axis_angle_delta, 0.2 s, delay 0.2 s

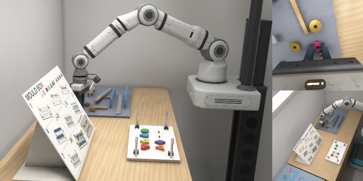R 704 191 24, 0 0 -100, 23 97 0, 22. Base. Camera 431 1720 537, 1 -96 -27, -100 -2 4

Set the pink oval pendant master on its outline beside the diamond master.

position: -0.8 0.7 5.0; rotation: 0.02 -0.07 1.00 1.0; gripper: 0.0
base: 0.0 0.0 0.0
